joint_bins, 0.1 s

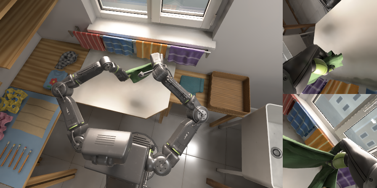R joints 99 29 -68 91 57 -73 37, 609 -61 1128, 39 4 -92, 85 39 37, 0, tips 13 36 126, 19 51 126, 5 52 126, -12 46 120, -28 53 109. L joints 113 40 -99 90 115 -70 -116, 553 133 1022, 72 -16 -67, 65 47 59, 0, tips 16 -37 125, 21 -53 126, 5 -50 127, -12 -47 122, -28 -49 109. Torso joints 331. Base. Camera 80 -161 1887, 36 16 -92, 24 -97 -7

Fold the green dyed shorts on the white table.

127 130 127 130 129 129 138 0 128 128 128 128 128 128 128 128 128 128 128 128 128 128 128 130 123 127 121 128 119 122 0 128 128 128 128 128 128 128 128 128 128 128 128 128 128 128 128 128 128 128
